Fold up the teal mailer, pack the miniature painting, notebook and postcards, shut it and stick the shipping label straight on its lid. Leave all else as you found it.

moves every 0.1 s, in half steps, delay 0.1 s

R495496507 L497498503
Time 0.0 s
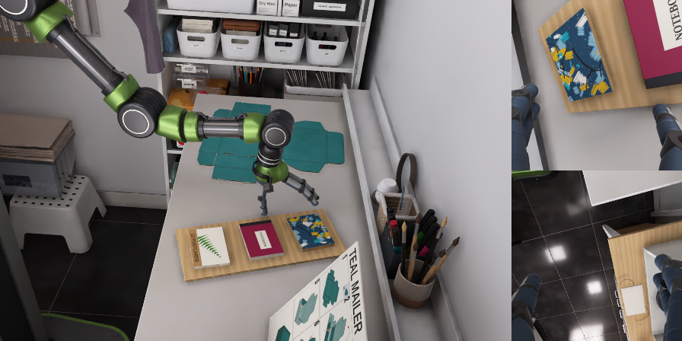C537 R441671288500600500598500480126t500425646i512574647m488574647e408594352 L533715503547588490414548518126t500575645i512426647m488426647e437660524

hold
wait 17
R498498507499500498500
R507502505495502497500
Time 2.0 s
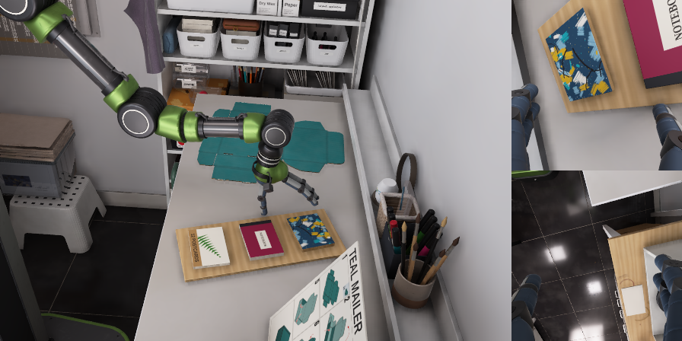C537 R441671288500600500598500480126t500425646i512574647m488574647e408594352 L533715503547588490414548518126t500575645i512426647m488426647e437660524

R523508502490504495500
R544516499484506490500
R565524500477508485500e521576524
R581528502472512479500e523580530
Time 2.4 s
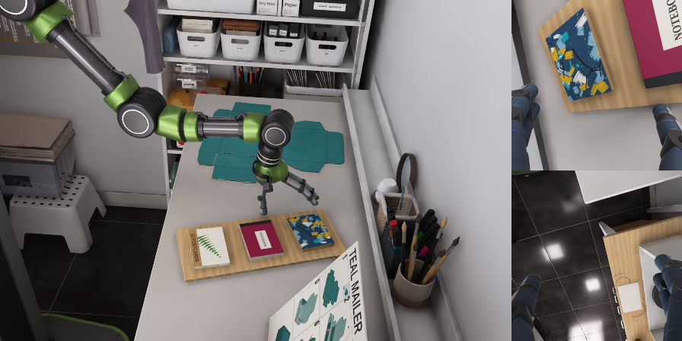C537 R445672287502600496597497478126t500425646i512574647m488574647e409598353 L533715504547588490414548518126t500575645i512426647m488426647e437660524

R593530507468514475500e522594539
R598528516465516472500
R599522523466518469500
R595516535469518466500
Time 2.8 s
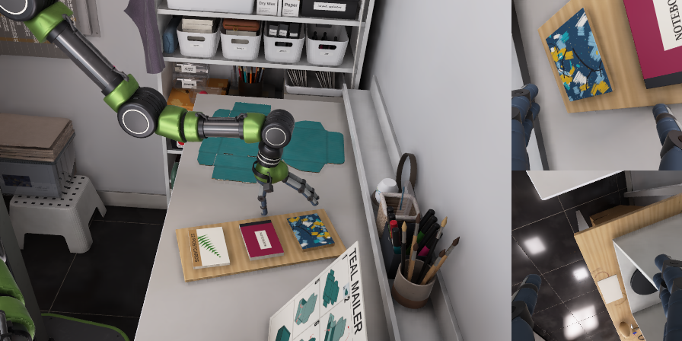C537 R461678287514596477594480472126t500425646i512574647m488574647e412614360 L533715503547588490414548518126t500575645i512426647m488426647e437660524

R588510541470518465500
R576506546474518467500
R563502549478516468500
R550498547484514472500
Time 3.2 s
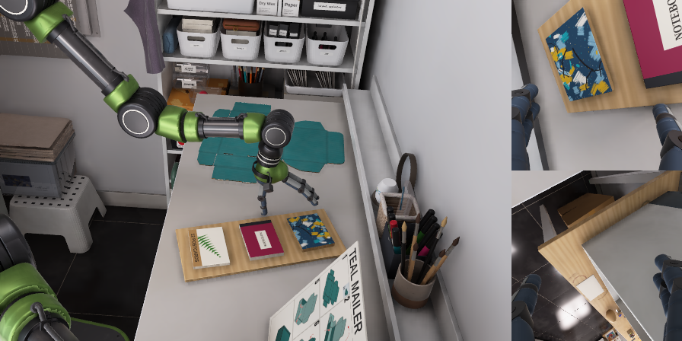C537 R477680292528586458584457468126t500425646i512574647m488574647e414631370 L533715504547588490414548518126t500575645i512426647m488426647e437660524

R535496541488510476500
R522494529490508482500
R510496518
R503498510
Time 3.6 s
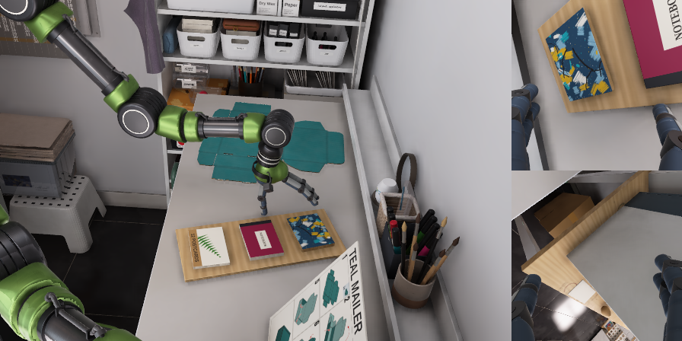C537 R485680298537578449575442466126t500425646i512574647m488574647e412641377 L533715503547588490414548518126t500575645i512426647m488426647e437660524

hold
hold
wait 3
R495494504
R494494505
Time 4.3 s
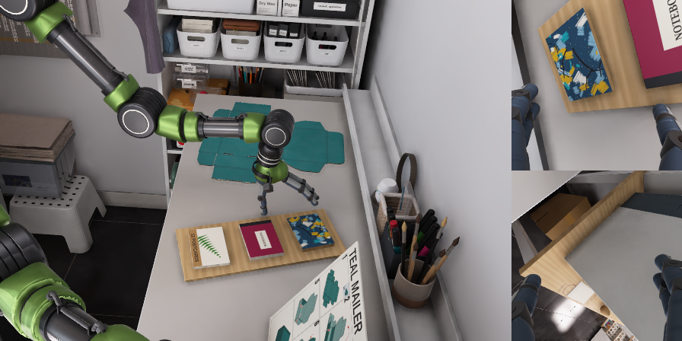C537 R486680299538576448573441466126t500425646i512574647m488574647e412642378 L533715503547588490414548518126t500575645i512426647m488426647e437660524

hold
hold
hold
R519500553500508484500t500505500i500495500m500495500 L510492505497490503500t500495500i500505500m500505500
